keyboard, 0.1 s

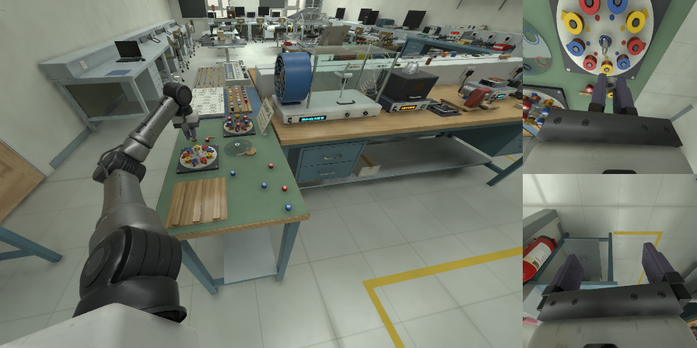R 373 274 -489, 0 100 0, -36 0 93, 94. L -304 411 656, -1 100 1, -99 0 -15, 15. Base. Head 69 45. Camera 511, 0 70 71, 100 0 0

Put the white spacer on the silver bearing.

L> d5 f2 s7 x14
